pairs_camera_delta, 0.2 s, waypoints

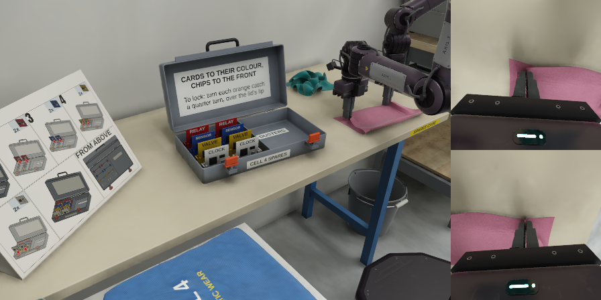R 571 -173 1437, 3 87 50, 81 -31 49, 3. L 406 -121 1355, 3 87 49, 85 -28 44, 2. Base. Camera 638, 0 -85 -53

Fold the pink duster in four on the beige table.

R: position x=+0 y=+2 z=+1 rotation rx=+1.0 ry=+0.3 rz=+1.4 grip=-2 | L: position x=-2 y=+4 z=+5 rotation rx=+2.5 ry=-0.8 rz=+1.3 grip=+12 | base forward=+0 left=+0 turn_left=+0.0
